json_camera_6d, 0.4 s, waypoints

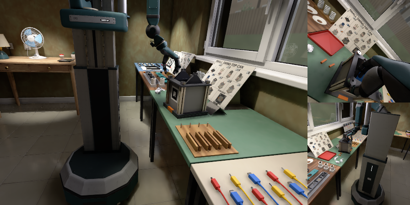R 95 -179 936, -5 96 29, 99 2 11, 33, tips 15 23 124, 24 71 125, 6 71 125. Base. Camera 1095, 5 -93 -36
{"arm": {"position": [0.095, -0.179, 0.936], "rotation": [-0.096, -0.295, 0.951, 0.994, 0.024, 0.108], "gripper": 0.033, "thumb": [0.015, 0.023, 0.124], "index": [0.024, 0.071, 0.125], "middle": [0.006, 0.071, 0.125]}, "base": [0.000, 0.000, 0.000]}

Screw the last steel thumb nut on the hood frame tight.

{"arm": {"position": [0.092, -0.172, 0.940], "rotation": [-0.390, -0.050, 0.920, 0.918, -0.104, 0.383], "gripper": 0.033, "thumb": [0.015, 0.023, 0.124], "index": [0.024, 0.071, 0.125], "middle": [0.006, 0.071, 0.125]}, "base": [0.000, 0.000, 0.000]}
